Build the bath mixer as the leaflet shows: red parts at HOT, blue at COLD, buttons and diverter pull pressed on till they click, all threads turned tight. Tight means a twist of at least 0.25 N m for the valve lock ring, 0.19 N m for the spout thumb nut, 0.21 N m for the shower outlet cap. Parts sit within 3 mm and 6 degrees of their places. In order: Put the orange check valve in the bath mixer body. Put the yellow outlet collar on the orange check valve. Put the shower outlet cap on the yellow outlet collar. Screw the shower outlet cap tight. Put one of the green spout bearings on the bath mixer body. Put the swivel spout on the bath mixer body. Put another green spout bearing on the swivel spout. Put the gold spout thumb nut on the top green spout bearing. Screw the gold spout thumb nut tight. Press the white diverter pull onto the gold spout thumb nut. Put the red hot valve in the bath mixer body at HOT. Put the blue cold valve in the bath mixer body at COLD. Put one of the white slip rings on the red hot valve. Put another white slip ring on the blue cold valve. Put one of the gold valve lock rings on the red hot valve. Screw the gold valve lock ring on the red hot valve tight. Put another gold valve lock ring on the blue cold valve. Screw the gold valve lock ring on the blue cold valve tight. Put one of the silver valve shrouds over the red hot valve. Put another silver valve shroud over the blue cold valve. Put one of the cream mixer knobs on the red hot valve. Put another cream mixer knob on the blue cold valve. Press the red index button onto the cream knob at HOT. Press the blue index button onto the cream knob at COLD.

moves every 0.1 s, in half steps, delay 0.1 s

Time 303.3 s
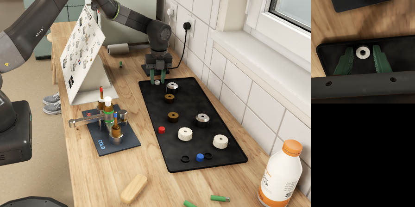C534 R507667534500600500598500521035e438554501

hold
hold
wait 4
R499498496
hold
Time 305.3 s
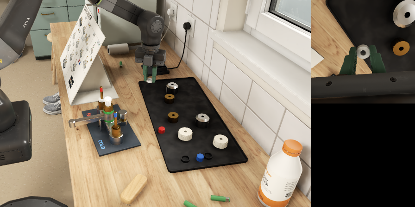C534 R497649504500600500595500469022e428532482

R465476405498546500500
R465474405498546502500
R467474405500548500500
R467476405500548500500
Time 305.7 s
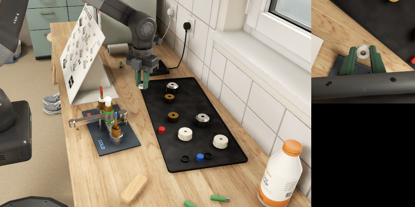C534 R491644486500600500581500442022e423526473

R467476405500546500500
R467474407498546500500
R465474407498546502500
R465476407500546502500
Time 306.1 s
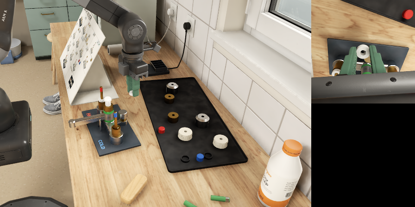C534 R484639466500600500555500417022e416519462

R467476405500548500500
R467476407498546500500
R469478418498542500500
R473480429500536500500
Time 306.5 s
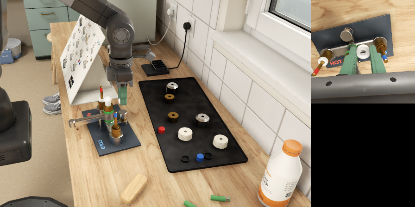C534 R476634443500600500520500402022e406514451

R481484446500528502500
R486490463498518502500
R493496483498510500500
R497498495
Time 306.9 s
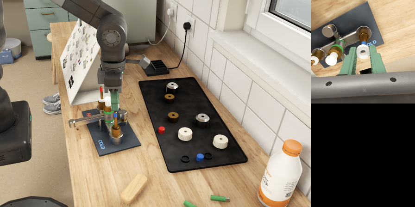C534 R473632435500600500504500400022e404513448

hold
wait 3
R497500504
hold
hold
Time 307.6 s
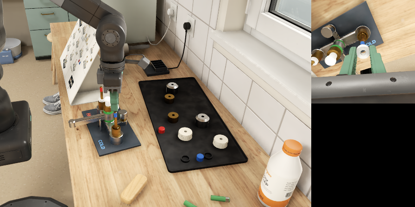C534 R473632435500600500504500400022e404513448

hold
R500506500
R500512500
R500516500
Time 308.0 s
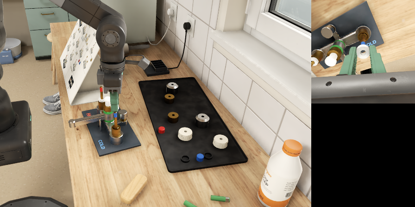C534 R473633435500600500504500400022e404513448

R498516500
R498516500
R498518502
R498524502
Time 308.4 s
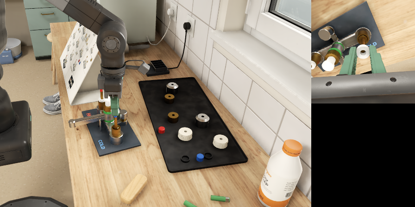C534 R473637435500600500504500400022e407514448

R498530500
R498534500
R498534500
R498534502
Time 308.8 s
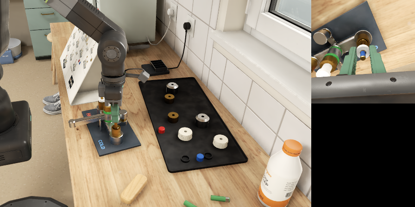C534 R473643435500600500504500400022e411516449

R498532502
R498524500
R498514500
hold
